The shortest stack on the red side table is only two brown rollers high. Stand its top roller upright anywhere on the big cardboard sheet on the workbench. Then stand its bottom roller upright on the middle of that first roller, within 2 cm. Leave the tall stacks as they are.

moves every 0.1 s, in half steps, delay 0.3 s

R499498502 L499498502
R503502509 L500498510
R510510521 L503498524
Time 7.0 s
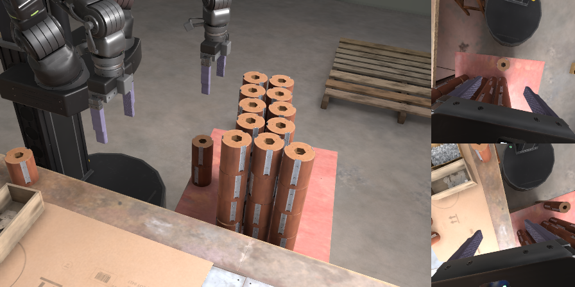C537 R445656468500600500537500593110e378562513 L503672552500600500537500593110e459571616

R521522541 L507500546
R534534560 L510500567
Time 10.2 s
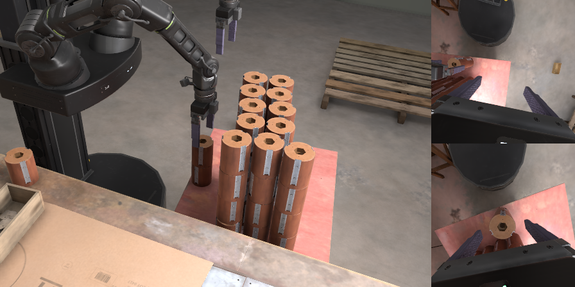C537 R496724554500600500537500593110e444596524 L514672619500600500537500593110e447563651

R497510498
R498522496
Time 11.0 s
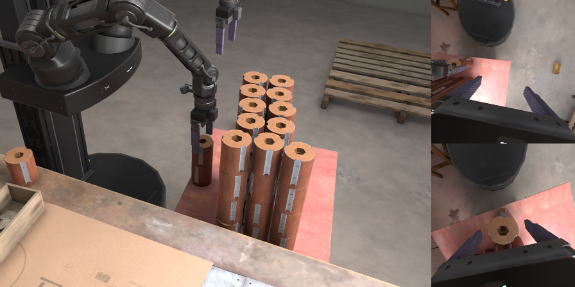C537 R496733553499600500537500593110e447601525 L514671619500600500537500593110e447563651

R497512501499500497460
R498504499500500500460
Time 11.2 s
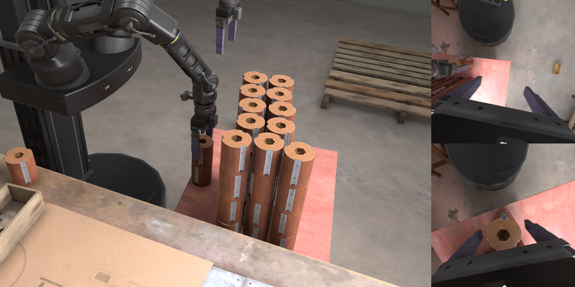C537 R496739553499600500537500593106e449606525 L514671619500600500537500593110e447563651

R500500500500500500460
R498500499500500500490
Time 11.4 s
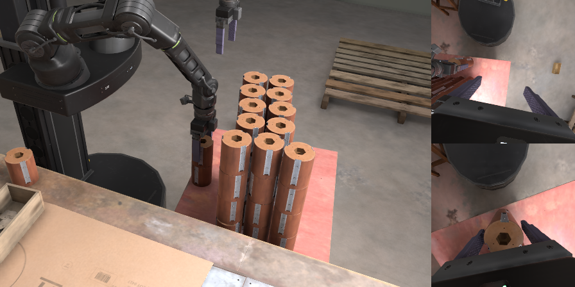C537 R496742553500600500537500593088e450608526 L514671619500600500537500593110e447563651

R498500499500500500490
R498500499500500500490
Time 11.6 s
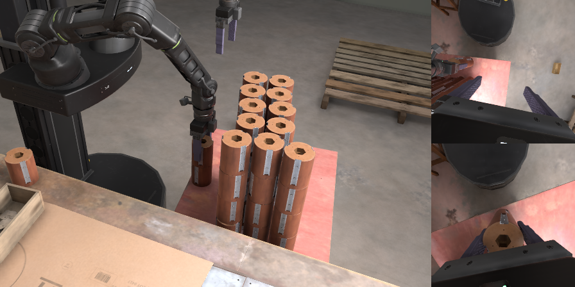C537 R496742553500600500537500593075e450608526 L514671619500600500537500593110e447563651

hold
hold
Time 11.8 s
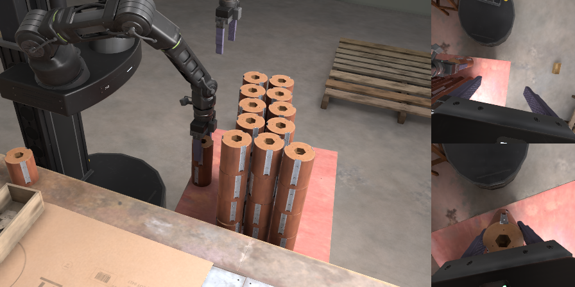C537 R496742553500600500537500593075e450608526 L514671619500600500537500593110e447563651

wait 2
R498490499
R498476499
R500454500
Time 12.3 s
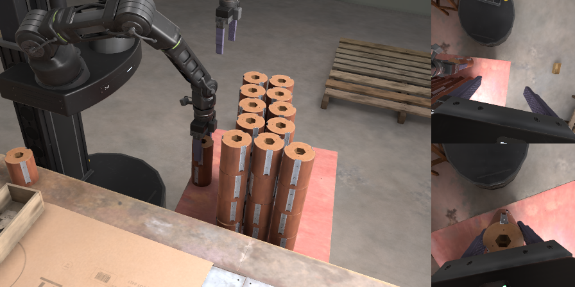C537 R496742553500600500537500593075e450608526 L514671619500600500537500593110e447563651

R497436498
R492420487
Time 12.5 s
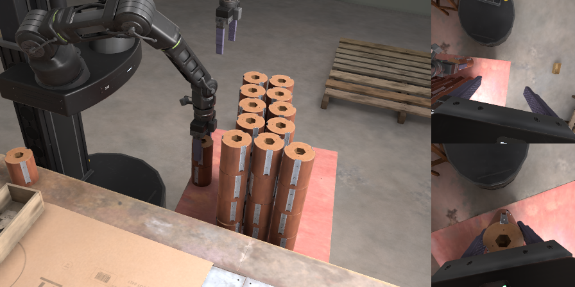C537 R496741553500600500537500593075e450608526 L514671619500600500537500593110e447563651

R485416475
R478428461
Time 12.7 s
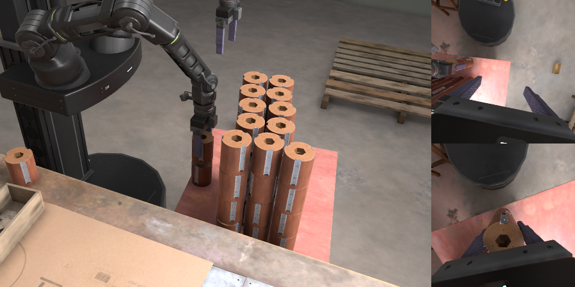C537 R496736553500600500537500593075e449605525 L514671619500600500537500593110e447563651

R476446454
R480464462
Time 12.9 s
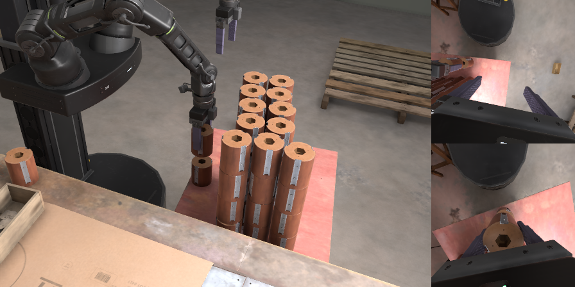C537 R495727551500600500537500593075e445598523 L514671619500600500537500593110e447563651

R485480475
R492490487
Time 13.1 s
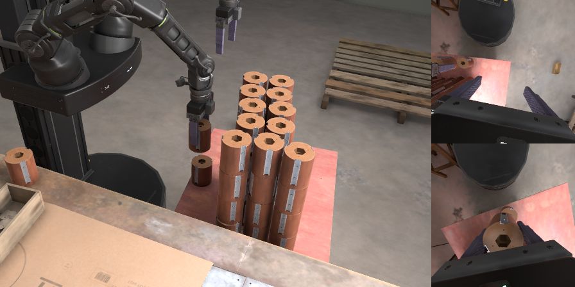C537 R492718545500600500537500593075e438590518 L514671619500600500537500593110e447563651

hold
hold
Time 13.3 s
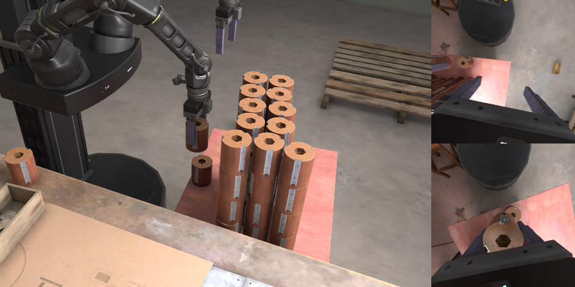C537 R491717542500600500537500593075e437589517 L514671619500600500537500593110e447563651

hold
hold
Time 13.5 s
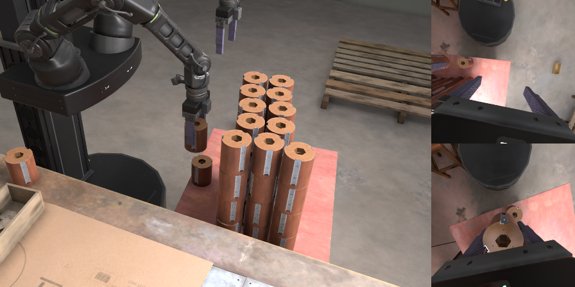C537 R490716541500600500537500593075e436588516 L514671619500600500537500593110e447563651

R492492487
R483484471e481492478
R472474449
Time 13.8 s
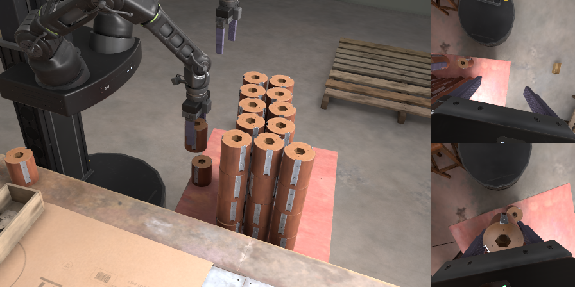C537 R490716541500600500537500593075e436588516 L514671619500600500537500593110e447563651

R463468431
R456462419
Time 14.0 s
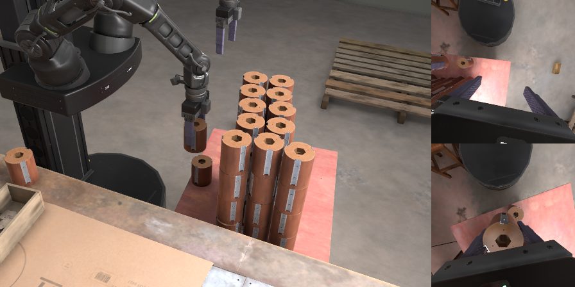C537 R489715539500600500537500593075e435587516 L514671619500600500537500593110e447563651

R454460412
R453462409
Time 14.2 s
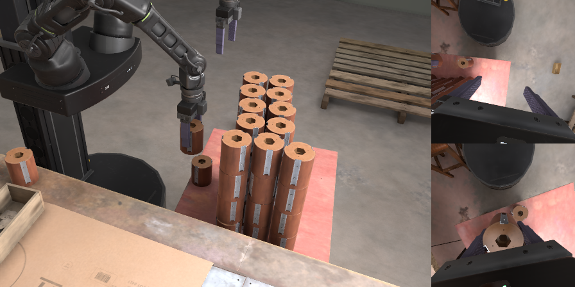C537 R486712533500600500537500593075e431585512 L514671619500600500537500593110e447563651

R453464409
R451468408
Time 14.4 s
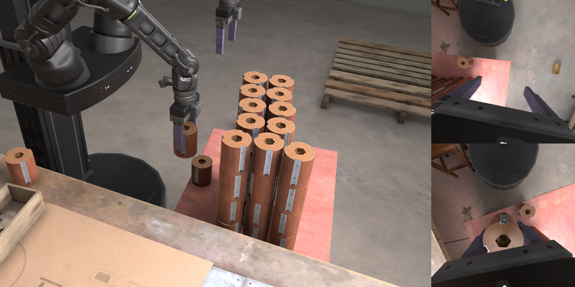C537 R480707521500600500537500593075e421580506 L514671619500600500537500593110e447563651

R450470407
R451474408
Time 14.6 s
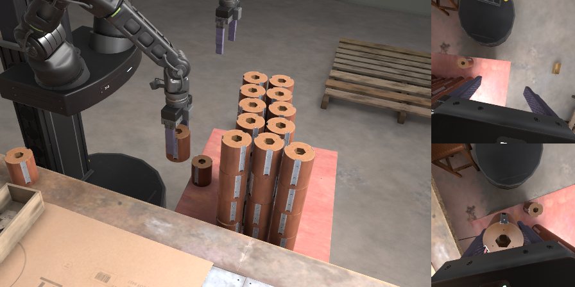C537 R476704513500600500537500593075e417578504 L514671619500600500537500593110e447563651

R453478407
R451480406
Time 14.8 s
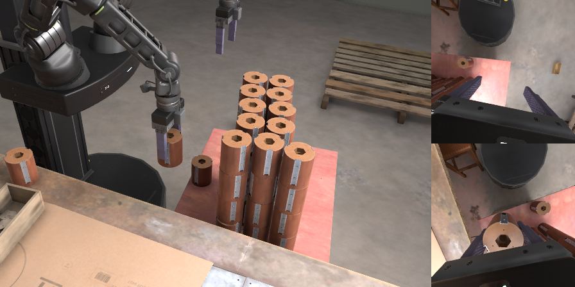C537 R470701500500600500537500593075e407575501 L514671619500600500537500593110e447563651

R451484406
R451488406
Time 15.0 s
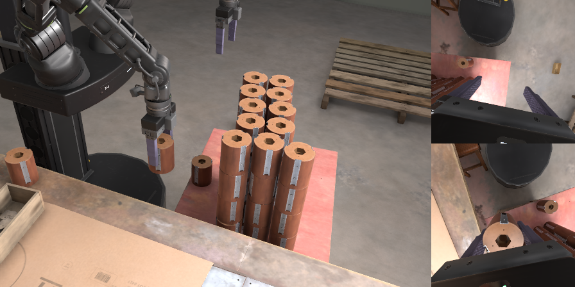C537 R466699493500600500537499593075e404574500 L514671619500600500537500593110e447563651

R451490406
R449492404e473512479
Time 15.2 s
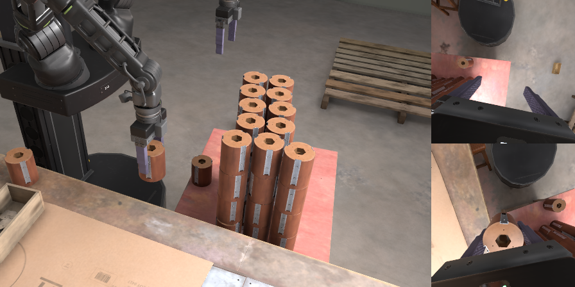C537 R460697482500600501537499593075e399573499 L514671619500600500537500593110e447563651

R449494404
R449494404
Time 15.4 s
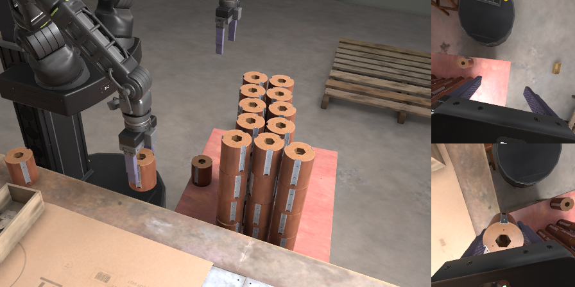C537 R455696471500600501537500593075e396574497 L514671619500600500537500593110e447563651

R451496406
R451500406
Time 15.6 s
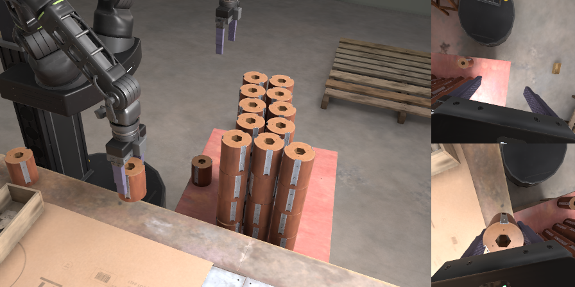C537 R450696461500600501537499593075e393575495 L514671619500600500537500593110e447563651

R453506409
R460526424
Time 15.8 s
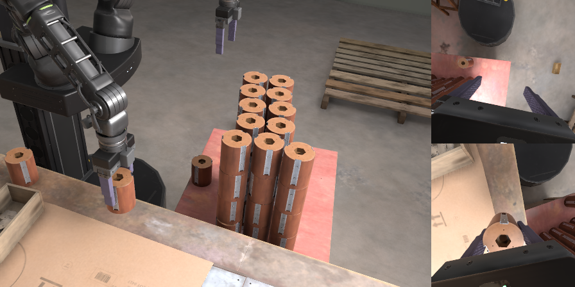C537 R444695450500600501537499593075e391576492 L514671619500600500537500593110e447563651

R468546441
R481552465
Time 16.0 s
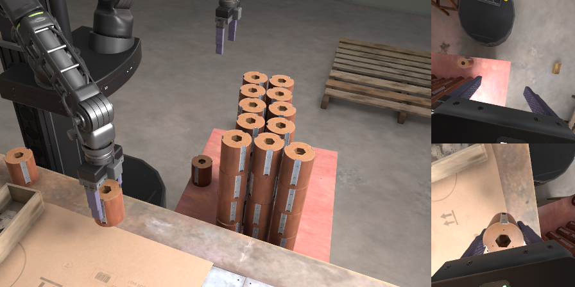C537 R439696439500600501537499593075e390579489 L514671619500600500537500593110e447563651

R490548486
R497536498
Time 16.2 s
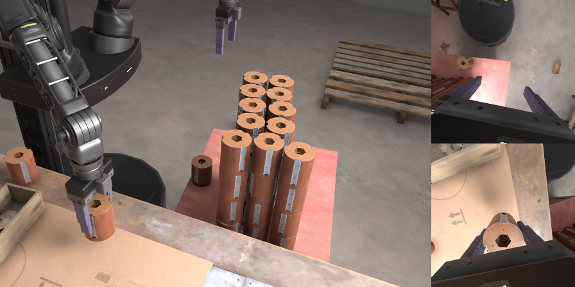C537 R435700431500600501537499593075e389583486 L514671619500600500537500593110e447563651

R499522502
R499512502
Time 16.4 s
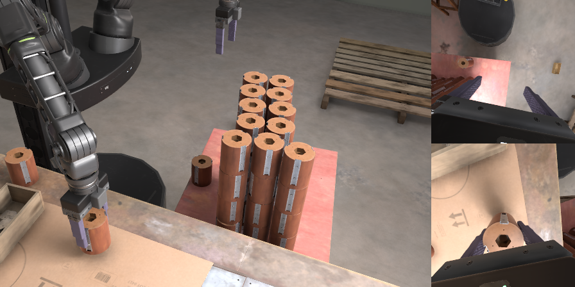C537 R433707428500600501537499593075e390588482 L514671619500600500537500593110e447563651

R501508503
L499500502
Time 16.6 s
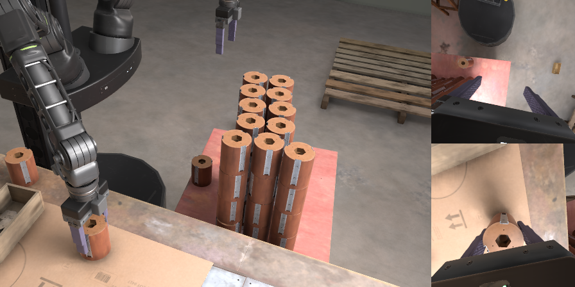C537 R433711427500600500537500593075e391591480 L514671619500600500537500593110e447563651

hold
R499500502
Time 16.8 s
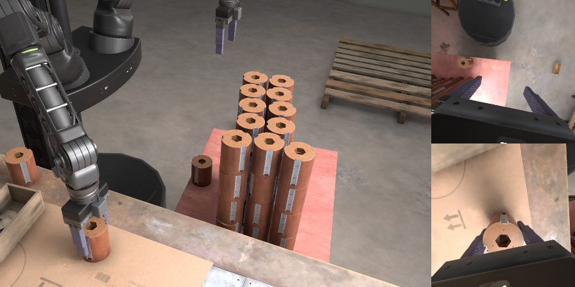C537 R433712427500600500537500593075e391592480 L514671619500600500537500593110e447563651

hold
R499502502500500500519
hold
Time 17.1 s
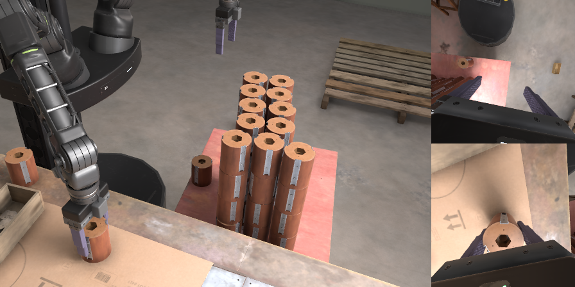C537 R433712427500600500537500593075e391592480 L514671619500600500537500593110e447563651

hold
hold
hold
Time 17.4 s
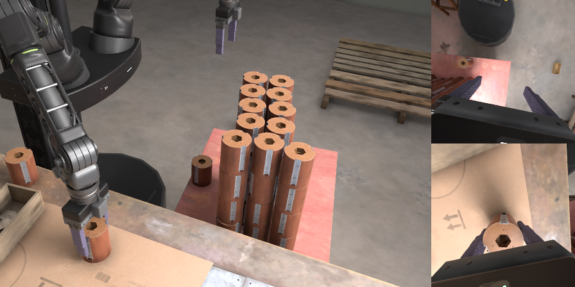C537 R433712427500600500537500593080e392592480 L514671619500600500537500593110e447563651

hold
hold
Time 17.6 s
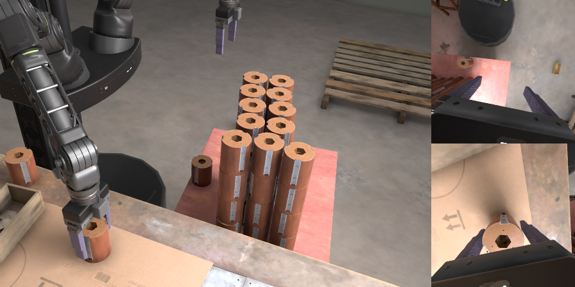C537 R433713427500600500537500593093e392592480 L514671619500600500537500593110e447563651

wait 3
R499498504
hold
hold
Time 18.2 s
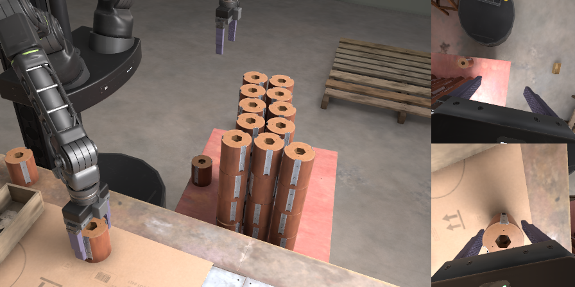C537 R433713427500600500537500593094e392592480 L514671619500600500537500593110e447563651

hold
R499482502500500500516
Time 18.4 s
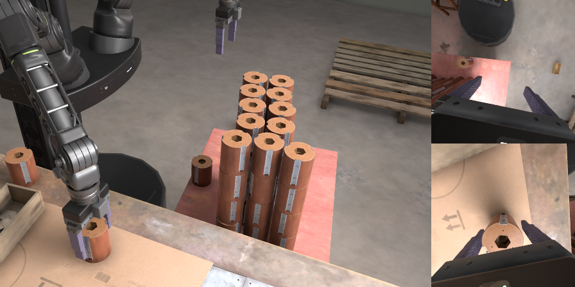C537 R433713428500600500537500593094e392592480 L514671619500600500537500593110e447563651

R499464502
R499440502
R501420506
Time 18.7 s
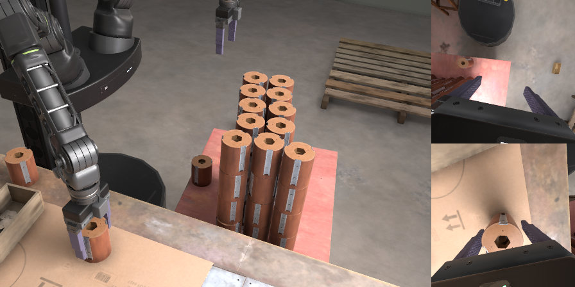C537 R433713428500600500537500593094e392592480 L514671619500600500537500593110e447563651

R508410520
R517416539
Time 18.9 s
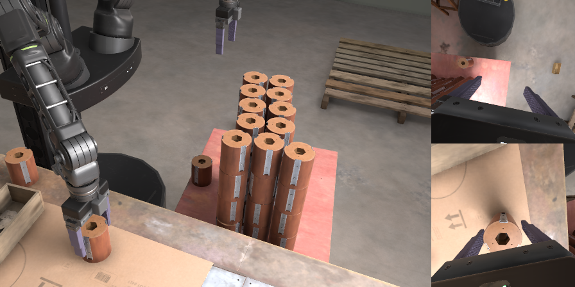C537 R433709428500600500537500593095e391590481 L514671619500600500537500593110e447563651

R532450563
R540488586
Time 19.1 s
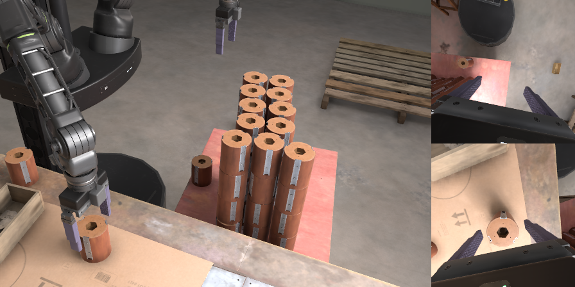C537 R433701428500600500537500593110e389585484 L514671619500600500537500593110e447563651

R545508594e505482521
R546512595e507486515
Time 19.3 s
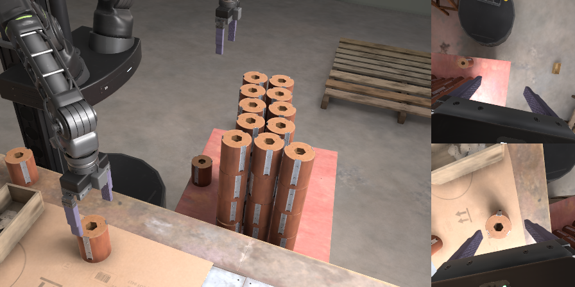C537 R435691432500600500537500593110e388580488 L514671619500600500537500593110e447563651

R546512595
R548514596
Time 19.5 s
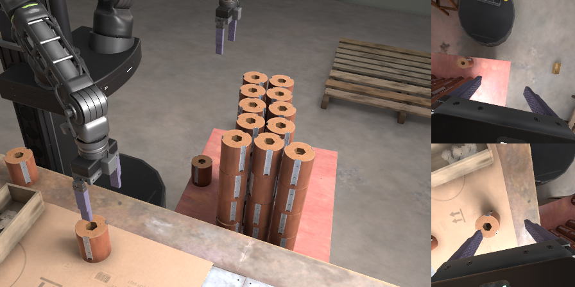C537 R440690441500600500537500593110e389577492 L514671619500600500537500593110e447563651

R546518595
R545520594
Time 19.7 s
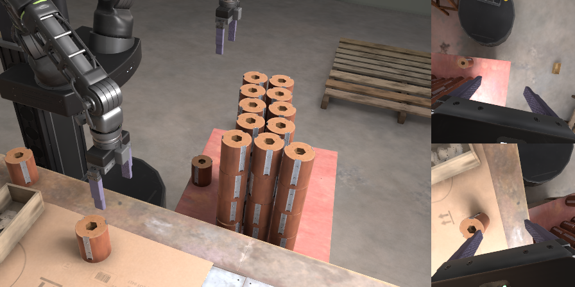C537 R446691454500600500537500593110e390574495 L514671619500600500537500593110e447563651

R543522593
R544526591
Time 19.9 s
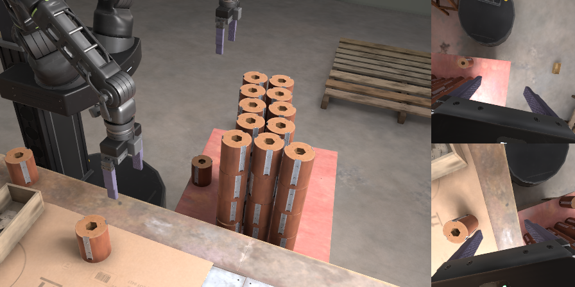C537 R451693465500600500537500593110e393573496 L514671619500600500537500593110e447563651

R544530591
R544532591
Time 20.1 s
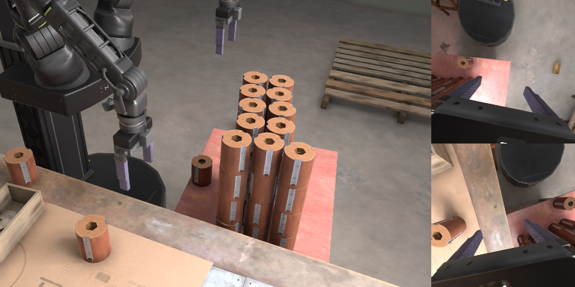C537 R456696475500600500537500593110e396574497 L514671619500600500537500593110e447563651

R544534588
R544538588
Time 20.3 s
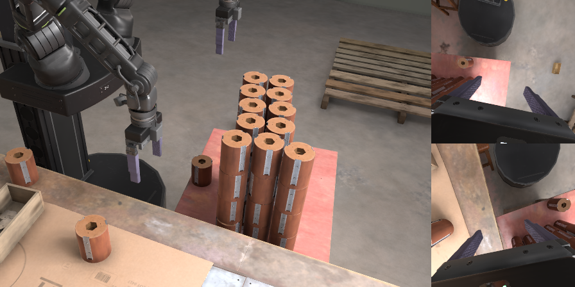C537 R460698482500600500537500593110e399574497 L514671619500600500537500593110e447563651

R542540587e561528513
R542542584e562532516
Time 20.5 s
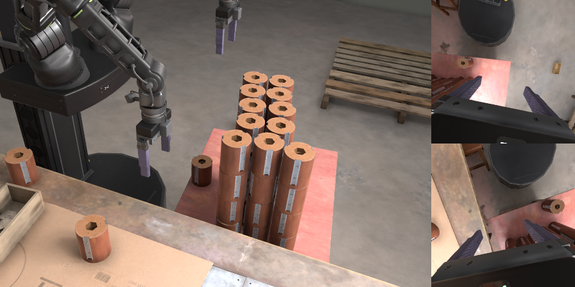C537 R467703495499600500537500593110e408577499 L514671619500600500537500593110e447563651

R542544584e566534524
R542546584e569534530
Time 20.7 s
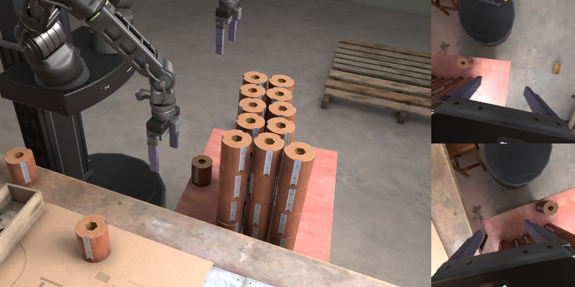C537 R470706502499600500537500593110e411578500 L514671619500600500537500593110e447563651

R540548583e567536536
R540548583e565540543
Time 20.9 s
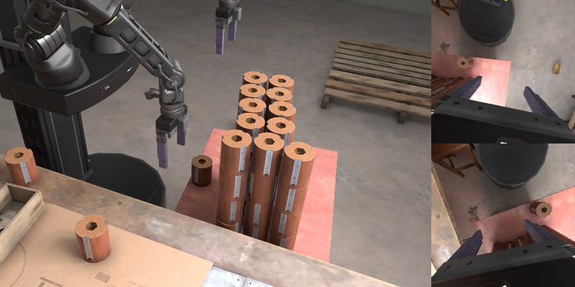C537 R476713514499600500537500593110e422583503 L514671619500600500537500593110e447563651

R542548584e563544546
R541548582e559548548
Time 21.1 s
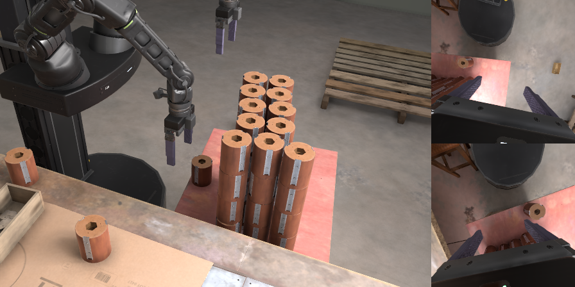C537 R480717521499600500537500593110e426585505 L514671619500600500537500593110e447563651

R539554578e555554550
R535562573e551560550
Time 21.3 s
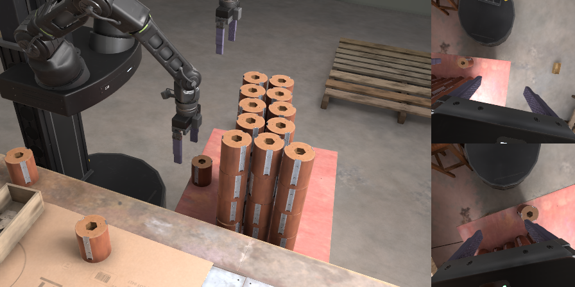C537 R484722531499600500537500593110e434590510 L514671619500600500537500593110e447563651

R526564557
R518562537
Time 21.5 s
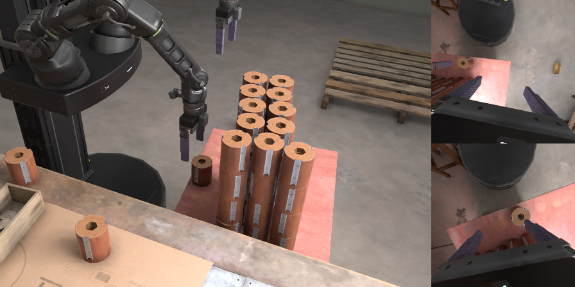C537 R490730542499600500537500593110e444598518 L514671619500600500537500593110e447563651

R509548518
R503532507
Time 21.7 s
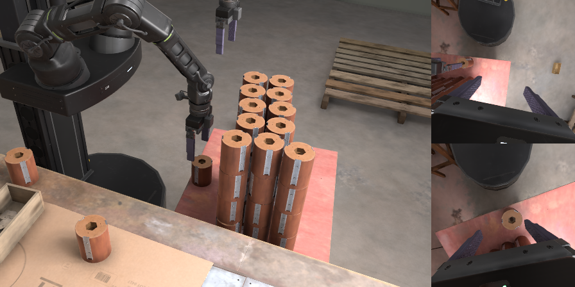C537 R493735548499600500537500593110e446602521 L514671619500600500537500593110e447563651

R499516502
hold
